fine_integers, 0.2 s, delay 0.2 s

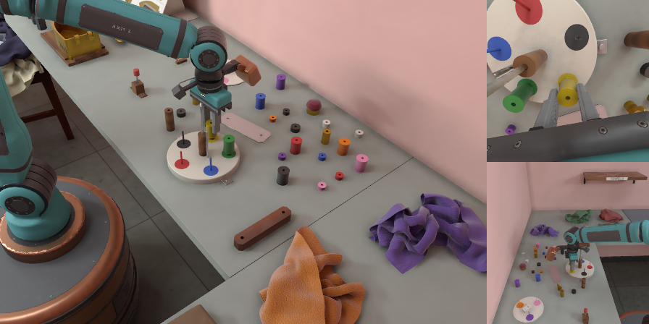R 518 -289 63, 0 0 -100, -14 99 0, 28. Base. Camera 28 -1089 817, 44 58 -69, 82 -58 3
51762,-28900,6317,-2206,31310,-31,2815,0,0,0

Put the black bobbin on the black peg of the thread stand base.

51757,-28901,6734,-2297,31319,-6,5215,0,-6,-1
